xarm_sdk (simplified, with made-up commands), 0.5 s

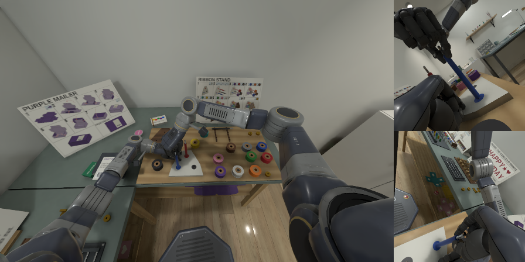R 442 34 138, 1 -1 -100, -49 87 -1, 0, tips 14 36 124, 17 56 125, 6 44 69, -10 40 61, -21 40 56. L 484 25 29, -17 -63 -76, 20 73 -65, 0, tips 21 -44 80, 17 -47 124, 6 -44 75, -10 -40 66, -23 -38 59. Base. Camera 110 -11 640, 67 -10 -73, -15 -99 0
right.set_servo_cartesian([442.3, 34.4, 138.1, -179.4, 0.0, -150.6])
right.set_gripper_position(0)
right.move_thumb(14.0, 35.6, 123.7)
right.move_index(17.1, 56.5, 125.5)
right.move_middle(6.1, 43.9, 69.4)
right.move_ring(-9.9, 40.2, 61.4)
right.move_little(-21.3, 40.0, 55.6)
left.set_servo_cartesian([483.8, 24.8, 28.7, -139.5, 0.3, 164.7])
left.set_gripper_position(0)
left.move_thumb(21.3, -44.1, 80.2)
left.move_index(17.2, -47.4, 124.2)
left.move_middle(5.9, -43.6, 74.8)
left.move_ring(-9.8, -40.3, 66.0)
left.move_little(-22.7, -38.5, 59.4)
base.move(0.0, 0.0, 0.0)

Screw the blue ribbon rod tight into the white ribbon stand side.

right.set_servo_cartesian([442.9, 33.4, 137.5, -179.6, 0.1, -196.6])
right.set_gripper_position(1)
right.move_thumb(18.1, 51.0, 118.5)
right.move_index(19.0, 39.7, 119.1)
right.move_middle(6.1, 43.9, 65.1)
right.move_ring(-9.9, 41.2, 57.2)
right.move_little(-21.4, 41.1, 52.6)
left.set_servo_cartesian([483.5, 24.3, 18.1, -140.2, 0.0, 164.8])
left.move_thumb(21.0, -43.9, 79.8)
left.move_index(15.7, -46.1, 123.3)
left.move_middle(5.9, -43.6, 74.7)
left.move_ring(-10.2, -40.5, 65.6)
left.move_little(-22.7, -38.5, 59.3)
base.move(-0.2, 0.0, 0.0)
